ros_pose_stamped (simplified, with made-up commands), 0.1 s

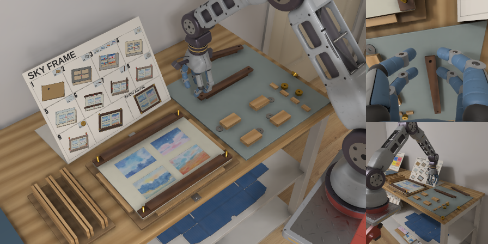R 873 -80 883, 0 0 -100, 94 -33 0, 32, tips 19 -24 147, 18 24 147, -18 24 147, -18 -24 147. Base. Camera 190 874 1919, 43 -55 -72, -79 -61 0
pose: {position: {x: 0.8733, y: -0.0804, z: 0.8830}, orientation: {x: -0.816, y: -0.579, z: 0.001, w: 0.001}}
gripper: {position: 0.0321}
thumb: {thumb_x: 0.0187, thumb_y: -0.0243, thumb_z: 0.1470}
index: {index_x: 0.0184, index_y: 0.0238, index_z: 0.1465}
middle: {middle_x: -0.0184, middle_y: 0.0244, middle_z: 0.1466}
ring: {ring_x: -0.0184, ring_y: -0.0240, ring_z: 0.1469}
base: {forward: 0.0000, left: 0.0000, turn_left: 0.000}

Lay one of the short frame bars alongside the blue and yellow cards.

pose: {position: {x: 0.8732, y: -0.0794, z: 0.8834}, orientation: {x: -0.815, y: -0.579, z: 0.001, w: 0.001}}
thumb: {thumb_x: 0.0186, thumb_y: -0.0243, thumb_z: 0.1470}
index: {index_x: 0.0184, index_y: 0.0240, index_z: 0.1466}
middle: {middle_x: -0.0184, middle_y: 0.0245, middle_z: 0.1465}
ring: {ring_x: -0.0184, ring_y: -0.0239, ring_z: 0.1470}
base: {forward: -0.0058, left: -0.0299, turn_left: -0.043}
